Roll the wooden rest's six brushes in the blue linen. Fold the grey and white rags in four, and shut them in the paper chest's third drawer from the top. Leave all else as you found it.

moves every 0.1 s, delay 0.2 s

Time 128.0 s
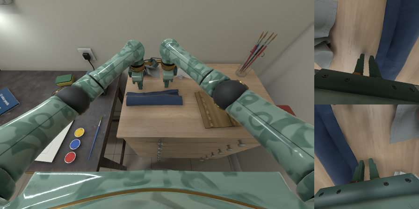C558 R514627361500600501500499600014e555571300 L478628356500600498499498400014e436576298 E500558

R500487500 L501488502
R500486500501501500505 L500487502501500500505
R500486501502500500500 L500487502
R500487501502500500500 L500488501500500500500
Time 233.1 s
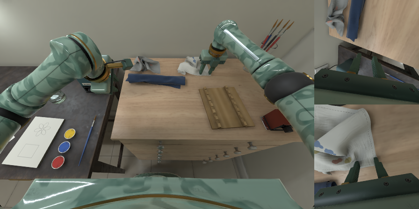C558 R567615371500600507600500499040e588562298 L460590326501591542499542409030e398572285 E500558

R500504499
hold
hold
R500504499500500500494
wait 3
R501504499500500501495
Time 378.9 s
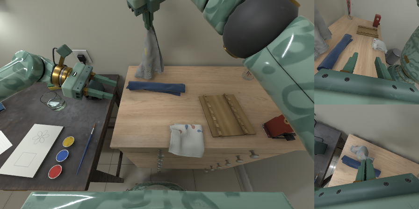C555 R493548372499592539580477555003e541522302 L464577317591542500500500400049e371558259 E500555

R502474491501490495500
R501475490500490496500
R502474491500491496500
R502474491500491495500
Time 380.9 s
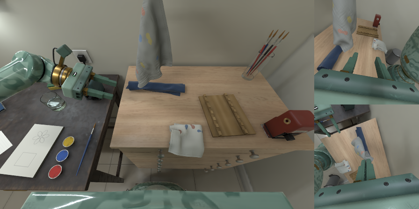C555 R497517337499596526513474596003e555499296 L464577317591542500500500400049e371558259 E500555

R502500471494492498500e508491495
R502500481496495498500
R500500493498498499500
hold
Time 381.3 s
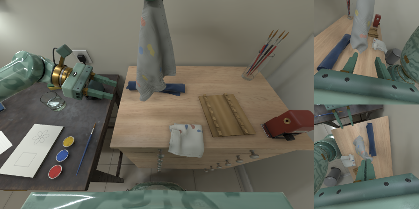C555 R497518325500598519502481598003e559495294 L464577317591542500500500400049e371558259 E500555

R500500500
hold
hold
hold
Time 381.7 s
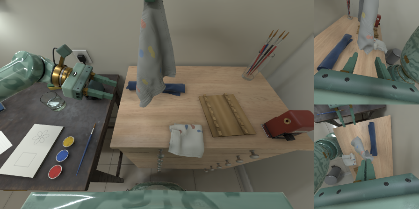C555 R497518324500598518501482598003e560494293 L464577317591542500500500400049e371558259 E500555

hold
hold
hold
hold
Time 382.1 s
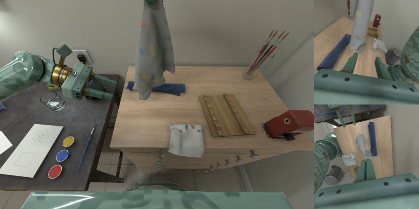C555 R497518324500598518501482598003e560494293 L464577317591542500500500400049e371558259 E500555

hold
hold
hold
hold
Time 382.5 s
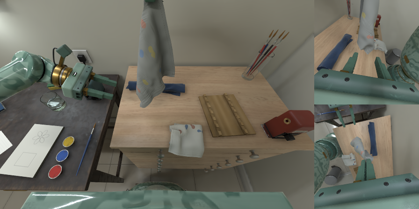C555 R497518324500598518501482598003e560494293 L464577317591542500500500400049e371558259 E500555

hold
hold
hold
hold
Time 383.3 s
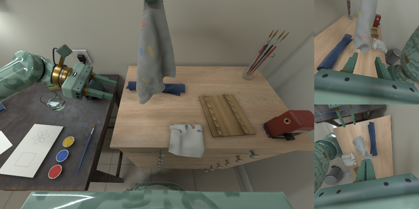C555 R497518324500598518501482598003e560494293 L464577317591542500500500400049e371558259 E500555

hold
hold
hold
hold
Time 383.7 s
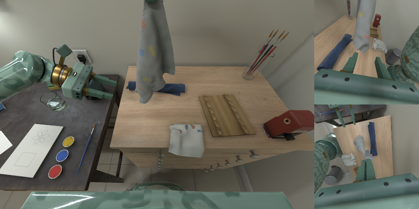C555 R497518324500598518501482598003e560494293 L464577317591542500500500400049e371558259 E500555

hold
hold
hold
hold
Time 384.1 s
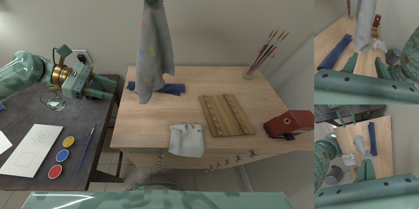C555 R497518324500598518501482598003e560494293 L464577317591542500500500400049e371558259 E500555

hold
hold
hold
hold
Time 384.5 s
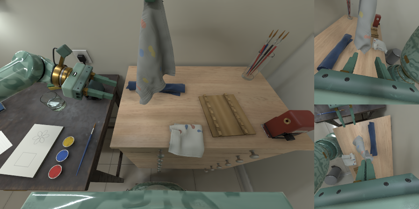C555 R497518324500598518501482598003e560494293 L464577317591542500500500400049e371558259 E500555

hold
hold
hold
hold
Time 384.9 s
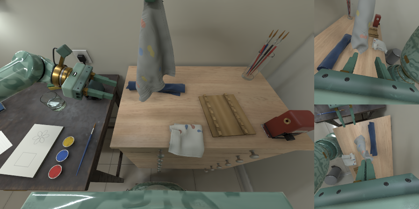C555 R497518324500598518501482598003e560494293 L464577317591542500500500400049e371558259 E500555

hold
hold
hold
hold
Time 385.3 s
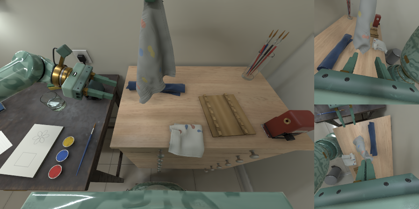C555 R497518324500598518501482598003e560494293 L464577317591542500500500400049e371558259 E500555

hold
hold
hold
hold
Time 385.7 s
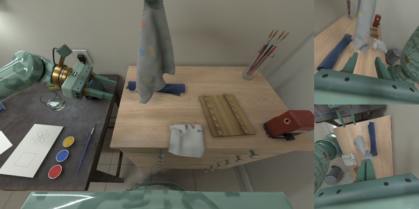C555 R497518324500598518501482598003e560494293 L464577317591542500500500400049e371558259 E500555

hold
hold
hold
hold
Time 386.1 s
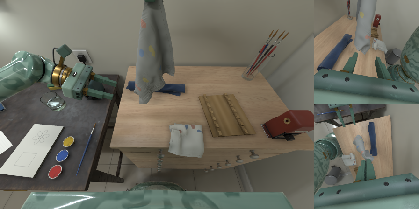C555 R497518324500598518501482598003e560494293 L464577317591542500500500400049e371558259 E500555

hold
hold
hold
hold
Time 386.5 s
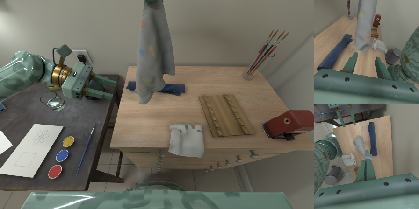C555 R497518324500598518501482598003e560494293 L464577317591542500500500400049e371558259 E500555

hold
hold
hold
hold
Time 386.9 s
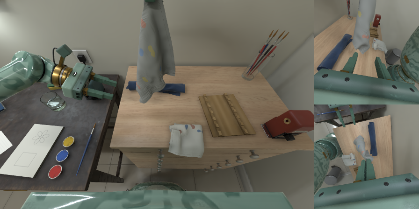C555 R497518324500598518501482598003e560494293 L464577317591542500500500400049e371558259 E500555

hold
hold
hold
hold
R501500500500505502500 L501499499
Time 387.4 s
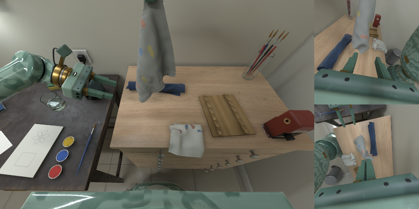C555 R497518324500598518501482598003e560494293 L464577317591542500500500400049e371558259 E500555

R502501500499511504500 L502499499500499500500
R503501500499514505500 L503498498
R503501500499514505500 L502499498500499500500
R502501500499514505500 L502499498
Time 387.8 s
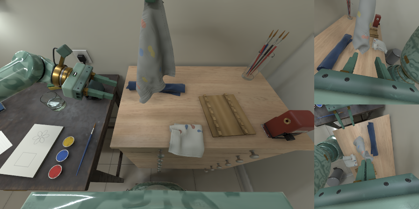C555 R498518325499598517509483598003e561494293 L464577317591542500500500400049e371558259 E500555

R502501501499514505500 L502499498500499500500
R503501501500513505500 L503498498
R503501500500513505500 L503498498500499499500
R503501500499514505500 L503498499500499499500
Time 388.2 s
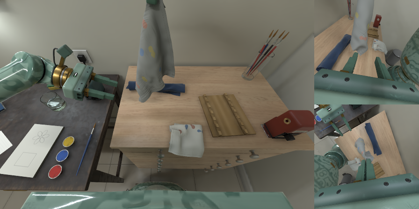C555 R499519325495598517530486594003e564494293 L465577317591542501501500400049e371558259 E500555

R502501501499514505500 L502499499
R502500501499516504500 L502499498500499500500
R503500501498517505500 L503499498500498500500
R503500500497518505500 L503498498
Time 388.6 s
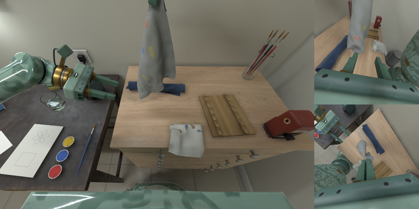C555 R500520326491598517549489587003e567493293 L466576316591541502503500400049e371558259 E500555

R503501500497518505500 L503498498
R502501501498518505500 L503499498501499499500
R502501501498519505500 L503499498501498499497
R503500500498519505500 L503498498
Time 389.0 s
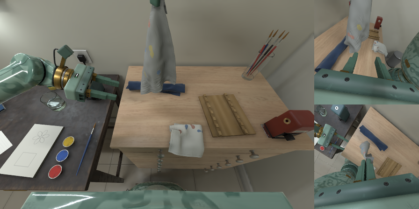C555 R501520326489598516570496572003e570492291 L467576316591541504504500400049e371558258 E500555

R503500500498518505500 L503498498500499500500
R503500501498518505500e506500499 L503498498
R502501501497518505500 L503498498500499500500
R502501500497518505500 L503498498500499500500
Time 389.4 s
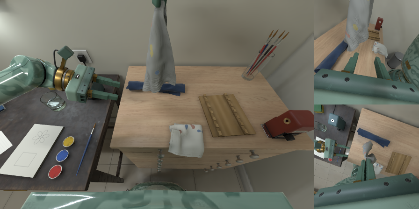C555 R502521327486597517586504550003e572490289 L469576315591541506506500400046e370558258 E500555

R502500500497518504500 L503499497500498499500
R501499500497518504500 L503498497
R501500500497519504500 L503498498500499500497
R502500500497519503500 L504498498500499500497
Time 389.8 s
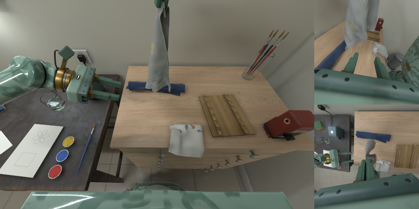C555 R503521327484597517596511526003e574489289 L470575314591540508508500400046e370558257 E500555

R502500500497518504500 L504498498500498499500
R501499500497518504500 L503498497
R501499500497518504500 L503498498500499500500
R501500500497518503500 L504499498500499500500
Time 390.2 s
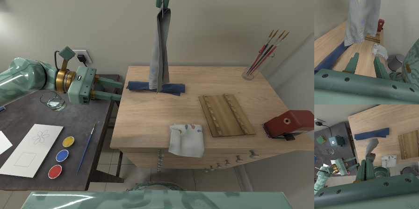C555 R503521327483597517598517498003e575487286 L471575313591540510510500401043e370557257 E500555

R501500500497518503500e501498498 L504499498500498499500
R501500500497517503500 L503498497
R502500500497516503500e502501500 L503498497500499500500
R502500500497515503500 L503498498500499500500
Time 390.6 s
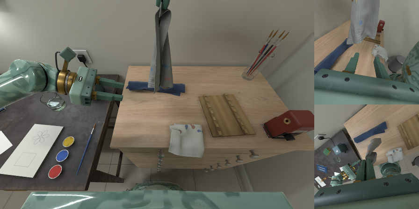C555 R504522328483597518592522469003e575485285 L473574313591539512513500401043e370557257 E500555

R501500500497515503500 L503499499
R501499500497515503500e500499499 L503499498500499500500
R501499499498514502500e501502502 L503498497500499499497e499496500
R502500500498514502500 L503498498501498499500
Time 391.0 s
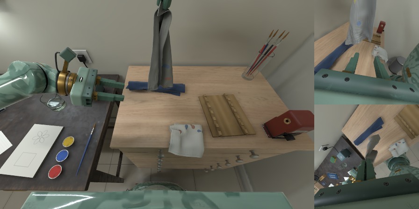C555 R504522328482597517583524450003e576485284 L474574312591539513514500401043e370557257 E500555

R502500500497515503500 L503498498
R501500499497515503500 L503499498500499500500
R501499500498514502500 L503499498500499500500
R501499500499509501500
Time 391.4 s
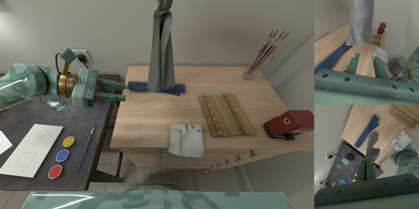C555 R505522328482597517570525433003e576485284 L475573311591538515516500401040e370556257 E500555

hold
R500500499
hold
hold
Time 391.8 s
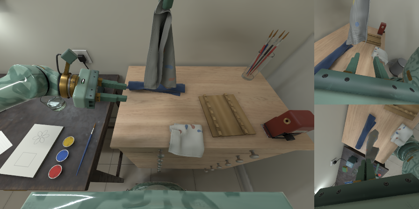C555 R505522328483597518560525424003e576483283 L476573311591538516517500401040e370556257 E500555

hold
hold
L500499500
hold
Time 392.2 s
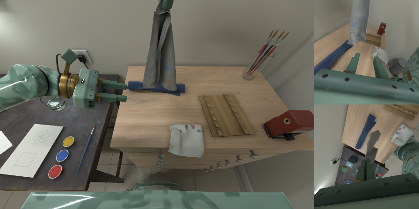C555 R505522328483597518560525424003e576483283 L476573311591538516517500401040e370556257 E500555

hold
hold
hold
hold
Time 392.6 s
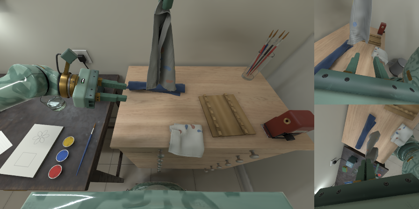C555 R505522328483597518560525424003e576483283 L476573311591538516517500401040e370556257 E500555

hold
hold
hold
hold
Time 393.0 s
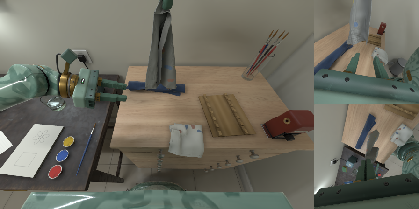C555 R505522328483597518560525424003e576483283 L476573311591538516517500401040e370556257 E500555

hold
hold
hold
hold
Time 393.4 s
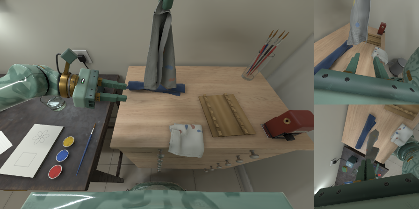C555 R505522328483597518560525424003e576483283 L476573311591538516517500401040e370556257 E500555

hold
hold
hold
hold
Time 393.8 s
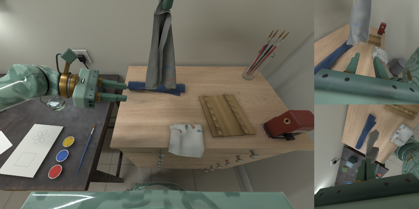C555 R505522328483597518560525424003e576483283 L476573311591538516517500401040e370556257 E500555

hold
hold
hold
hold
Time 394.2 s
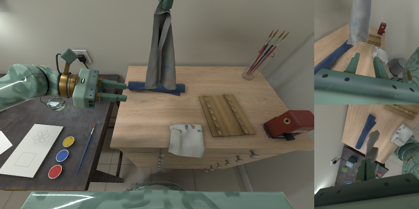C555 R505522328483597518560525424003e576483283 L476573311591538516517500401040e370556257 E500555

hold
hold
L507498502501498496500
L513495504501497493497
L516494505502496492500
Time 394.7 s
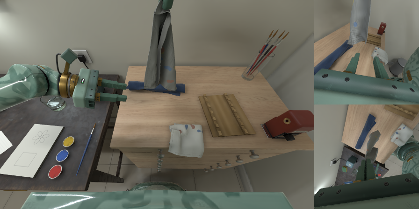C555 R505522328483597518560525424003e576483283 L476573311591538516517500401040e370556257 E500555

L516494506502496492500
L516494505502496491500
L516495505502496491500
L517498505
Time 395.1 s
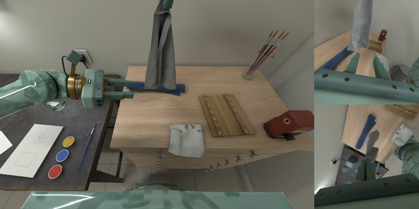C555 R505522328483597518560525424003e576483283 L482571313594528521522500402040e372560259 E500555

L517501505500499498497
L517502504
L516503503
R500499499 L516503504
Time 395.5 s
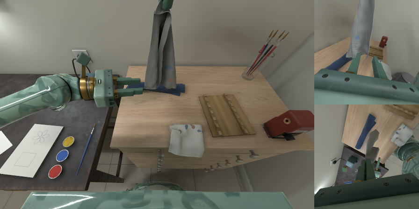C555 R505522328483597518560525424003e576483283 L489570316595519525525500403034e376564264 E500555

L515503504
L510502502
hold
hold
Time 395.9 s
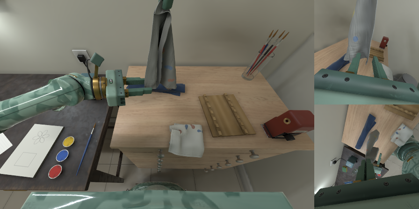C555 R505522328483597518560525424003e576483283 L496572317595519525525500403034e380567270 E500555

hold
hold
hold
hold
hold
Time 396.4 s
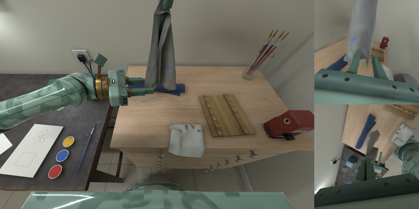C555 R505522328483597518560525424003e576483283 L497572318595519525525500403034e381567270 E500555

L500499500500500500494
hold
L500499500501500500496
hold
L501500499500500500494
hold
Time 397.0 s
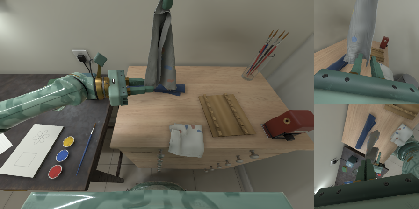C555 R505522328483597518560525424003e576483283 L496572318595519525525500403023e381567270 E500555

L500500499500500500497
L500499499500500500494
L500499499500500500495
L500499500500500500497
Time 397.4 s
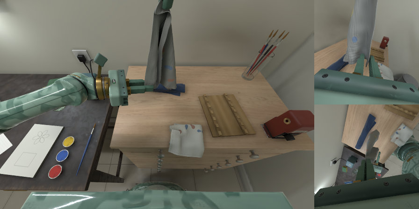C555 R505522328483597518560525424003e576483283 L497572318595519525525500403014e381567270 E500555

L500500500
L500500500500500500497
hold
L500499499500500500506
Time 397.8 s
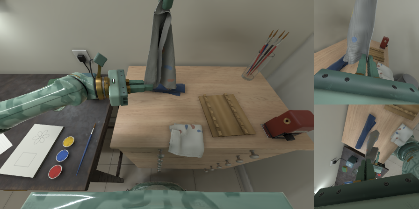C555 R505522328483597518560525424003e576483283 L497572318595519525526500403007e381567270 E500555

hold
hold
hold
hold
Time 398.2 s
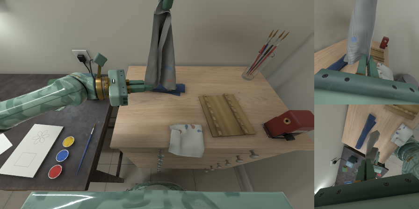C555 R505522328483597518560525424003e576483283 L497572318595519525525500403006e381567270 E500555

L500500500500500500497
hold
hold
hold
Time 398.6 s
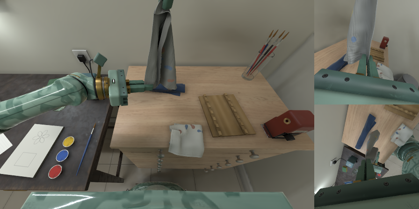C555 R505522328483597518560525424003e576483283 L497572318595519525526500403002e381567270 E500555

hold
hold
hold
R502500498500496499500 L491496499500500506500
R504500497500492497500 L481493498500501513500
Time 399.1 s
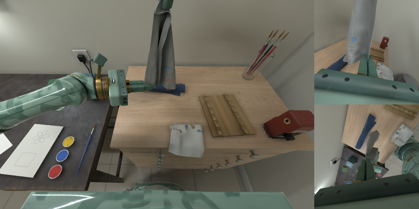C555 R505522328483597518560525424003e576483283 L497572318595519525525500403002e381567270 E500555

R505499496501490497500 L476492497500501516500
R504500496501490497500 L477492498500501515500
R504502496501490496500 L478491498500501515500
R504504496501491496500 L478491499500501516500
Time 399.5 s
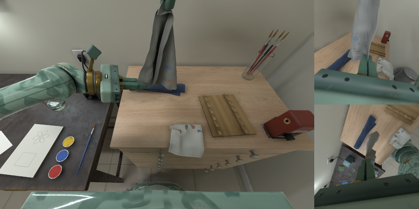C555 R506522327484597517567523430003e577484283 L490570317591533524524503403002e377559269 E500555

R503504495501491496500 L478491499499501516500
R503504495501490496500 L479490499499501515500
R503506495501490496500 L480490499500501515500
R502508495501490496500 L480490500500502515500
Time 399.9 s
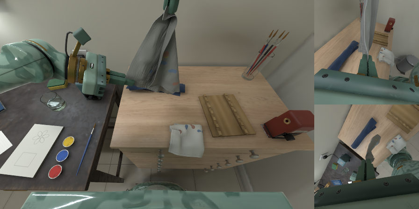C555 R508523326487598516578520440003e577485284 L481566317582552523522508403002e374550269 E500555

R502509495500490497500 L481489500500502515500
R501509495500490497500 L481489499499501516500
R500510495501490496500 L482490499500501516500
R499512495501490496500 L483490500500501515500
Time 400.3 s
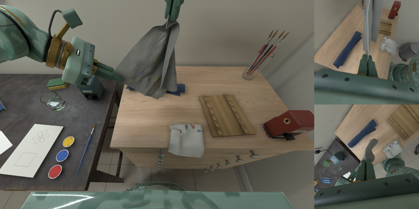C555 R508526324490598515587516453003e578487285 L472562317570569521518512402002e374542270 E500555

R498513494501490496500 L483490500500501515500
R498514494501490497500 L483490500499501516500
R497515494501490497500 L484491500499501516500
R497516494501490497500 L486491500500501515500
